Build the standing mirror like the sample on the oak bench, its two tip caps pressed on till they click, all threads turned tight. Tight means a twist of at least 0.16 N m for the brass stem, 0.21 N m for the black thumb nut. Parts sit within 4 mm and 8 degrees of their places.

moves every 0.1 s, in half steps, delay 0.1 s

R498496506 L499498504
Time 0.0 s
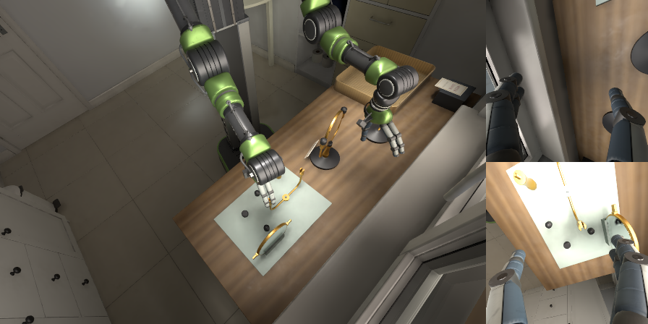C557 R485684345500600500544500410126t500425646i512574647m488574647e456598403 L591677375521588457462548579126t500575645i512426647m488426647e549614463

B500498496
B501492486
B503484472
B504477457
B505470445
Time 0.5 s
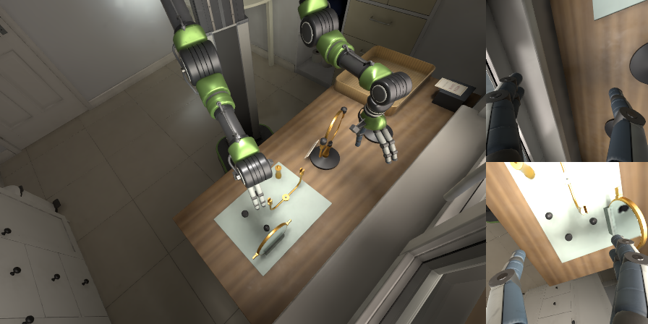C557 R469684342499600500537500407126t500425646i512574647m488574647e444597400 L577677363517588455467548582126t500575645i512426647m488426647e540614454

B505464435
L494496500 B506460429
B506459424
R499494510 B506458423
B505459425
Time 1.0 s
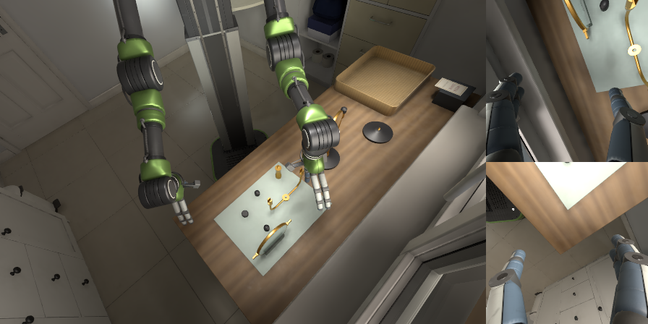C557 R406684334500600500512500401126t500425646i512574647m488574647e397598398 L516677327506588453490548587126t500575645i512426647m488426647e504614425

B505462430
B504466437
B504472447
B504478459
B503486473
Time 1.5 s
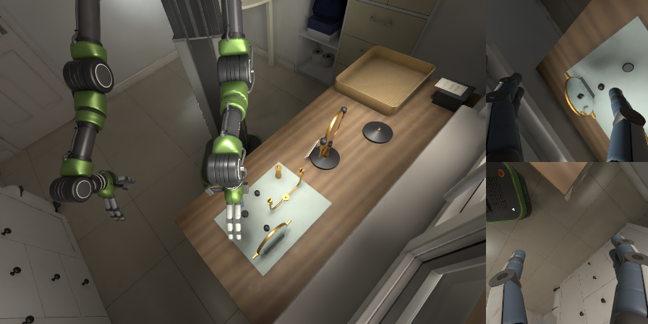C557 R354684342501600500491500400126t500425646i512574647m488574647e360598406 L460677312496588452509548587126t500575645i512426647m488426647e470614410

B501493488
hold
hold
hold
hold
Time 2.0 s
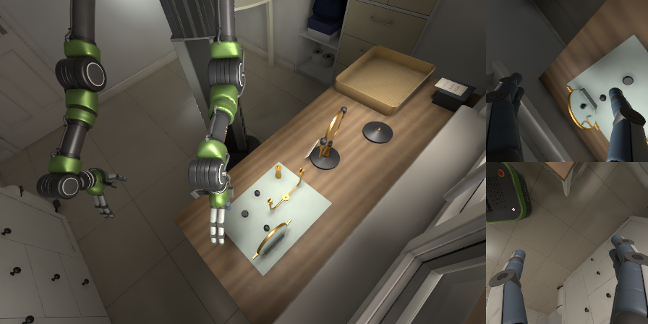C557 R350684344500600500489500401126t500425646i512574647m488574647e356598407 L456677311494588452510548587126t500575645i512426647m488426647e467614409

hold
L504496499498494499500t500497500i500504500m500504500
L518494498494486500500t500488500i500512500m500512500
L534490495489476500500t500488500i500512500m500512500
L541490493487470500500t500489500i500511500m500511500
